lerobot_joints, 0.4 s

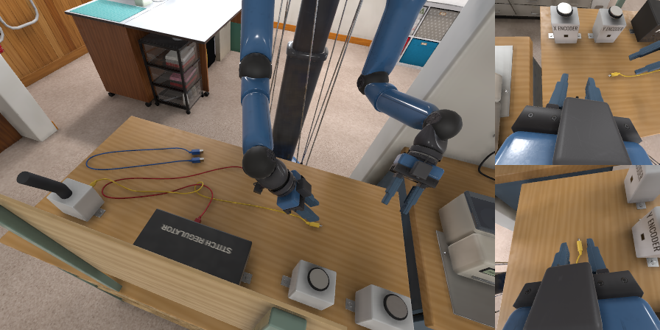R joints -11 30 58 46 -80 -83, 604 47 84, 2 73 -68, 100 -2 0, 36. L joints 15 1 108 29 -71 -39, 575 245 138, 68 -29 -67, -39 -92 0, 36. Torso joints 795. Base. Camera 940 -109 632, -64 -6 -77, -17 98 6
{"right_j1.pos": -10.9, "right_j2.pos": 30.0, "right_j3.pos": 58.3, "right_j4.pos": 46.5, "right_j5.pos": -80.1, "right_j6.pos": -82.8, "right_grip.pos": 38, "left_j1.pos": 15.4, "left_j2.pos": 1.0, "left_j3.pos": 108.4, "left_j4.pos": 29.4, "left_j5.pos": -70.9, "left_j6.pos": -38.5, "left_grip.pos": 38, "t1.pos": 795.2, "forward.pos": 0.0, "left.pos": 0.0, "turn_left.pos": 0.0}

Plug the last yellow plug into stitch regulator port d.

{"right_j1.pos": -11.7, "right_j2.pos": 31.3, "right_j3.pos": 52.2, "right_j4.pos": 47.1, "right_j5.pos": -76.2, "right_j6.pos": -85.7, "right_grip.pos": 38, "left_j1.pos": 15.5, "left_j2.pos": 1.0, "left_j3.pos": 108.2, "left_j4.pos": 29.4, "left_j5.pos": -70.9, "left_j6.pos": -38.6, "left_grip.pos": 38, "t1.pos": 795.1, "forward.pos": 0.2, "left.pos": 0.0, "turn_left.pos": 0.0}
